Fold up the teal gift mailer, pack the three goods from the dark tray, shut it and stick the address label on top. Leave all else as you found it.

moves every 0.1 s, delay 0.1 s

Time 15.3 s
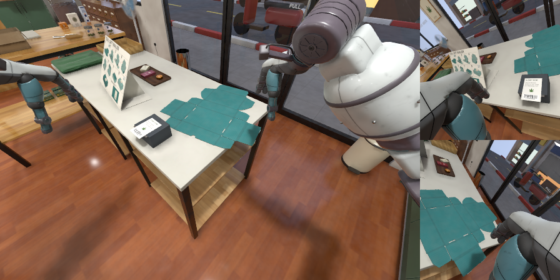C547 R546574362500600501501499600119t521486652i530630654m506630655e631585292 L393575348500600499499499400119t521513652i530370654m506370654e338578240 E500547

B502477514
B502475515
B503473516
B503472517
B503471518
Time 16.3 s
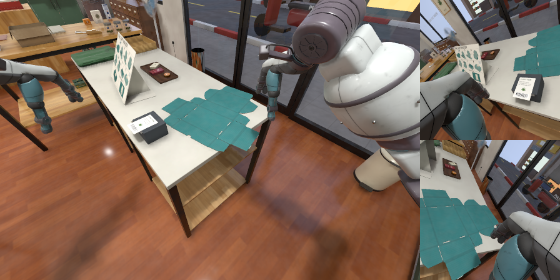C547 R546574362500600500501500600119t521486652i530630654m506630655e631584292 L393575348500600499499499400119t521513652i530370654m506370654e337578240 E500547

B504464522
B504463522
B504462523
B504461523
B504461524
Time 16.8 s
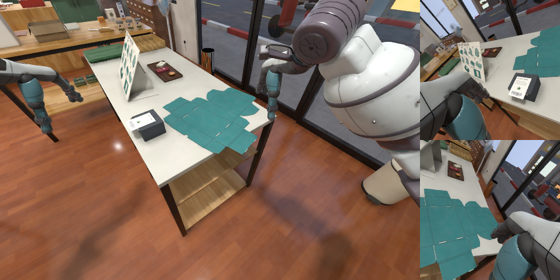C547 R546574362500600500501500600119t521486652i530630654m506630655e632584293 L393575348500600499499499400119t521513652i530370654m506370654e339578239 E500547

B504460524
B504459525
B504459525
B504458525
B505458525
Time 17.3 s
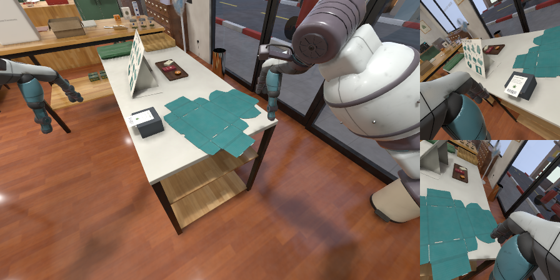C547 R546574362500600500501500600119t521486652i530630654m506630655e631584292 L393575348500600499499499400119t521513652i530370654m506370654e337578240 E500547

B505457526
B505457526
B504457526
B504458525
B504458525
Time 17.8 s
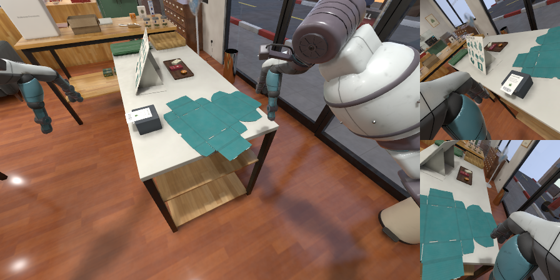C547 R546575362500600500501500600119t521486652i530630654m506630655e632584293 L393575348500600499499499400119t521513652i530370654m506370654e339578238 E500547

B505457526
B505457526
B505457526
B504458525
B504458525
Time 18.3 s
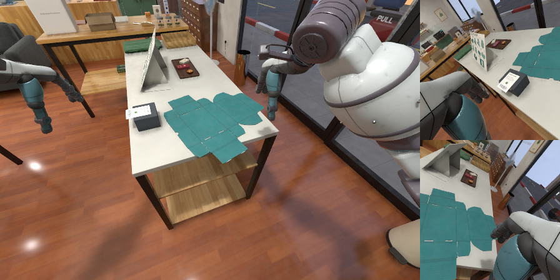C547 R546575362500600500501500600119t521486652i530630654m506630655e631584292 L393575348500600499499499400119t521513652i530370654m506370654e337578240 E500547

B504459525
B505459525
B505460524
B504460524
B504461523
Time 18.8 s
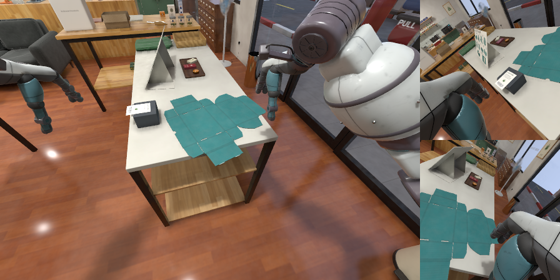C547 R546574362500600501501499600119t521486652i530630654m506630655e631585292 L393575348500600499499499400119t521513652i530370654m506370654e337578240 E500547

B504462523
B504463522
B503464522
B503465521
B504466521
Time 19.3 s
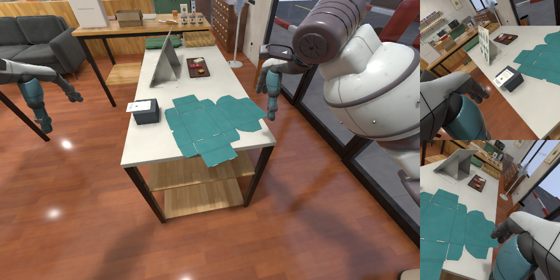C547 R546575362500600500501500600119t521486652i530630654m506630655e631584292 L393575348500600499499499400119t521513652i530370654m506370654e337578240 E500547

B504467520
B503468519
B503469518
B503470518
B503472517
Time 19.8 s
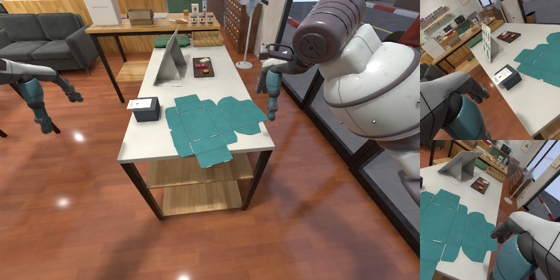C547 R546575362500600500501500600119t521486652i530630654m506630655e631584292 L393575348500600499499499400119t521513652i530370654m506370654e337578240 E500547

B502474516
B502475515
B502476514
B502478513
B502479513
